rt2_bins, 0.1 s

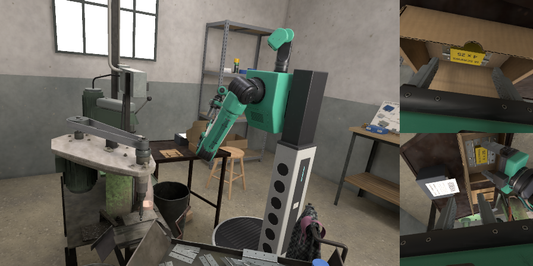R 659 -59 450, 6 41 -91, -99 14 0, 36. L 598 13 245, 53 -9 -85, 16 99 -1, 92. Base. Camera -765 1164 836, 75 -60 -27, -60 -79 9

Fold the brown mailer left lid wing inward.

0 128 128 128 128 128 128 171 128 133 143 130 132 114 74 128 128 128
